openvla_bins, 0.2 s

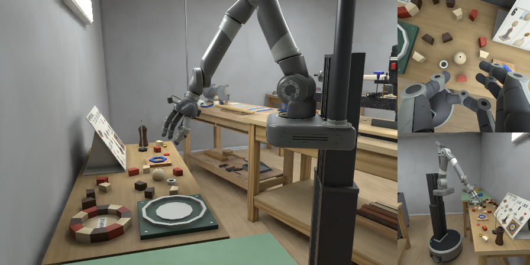R -106 19 1319, -42 91 7, -41 -26 88, 58, tips 0 -43 175, 30 42 178, 0 38 178, -30 -25 143. Base. Camera 1366, -2 -97 -22

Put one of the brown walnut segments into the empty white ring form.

106 138 114 126 129 130 97 128 128 128 128 128 128 128 128 128 128 127 126 128 128 128
